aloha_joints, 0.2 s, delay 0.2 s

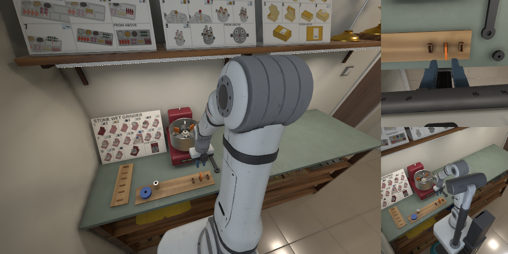R joints 6 7 138 0 36 -8, 387 -36 146, -1 0 -100, 3 -100 0, 24. Torso joints 548. Base. Camera 6 127 731, 75 -21 -63, -27 -96 0
[0.108, 0.128, 2.400, -0.004, 0.628, -0.140, 0.22, 0.548, 0.000, 0.000, 0.000]

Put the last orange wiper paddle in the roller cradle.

[0.120, 0.204, 2.467, -0.008, 0.471, -0.082, 0.22, 0.548, 0.000, 0.000, 0.000]
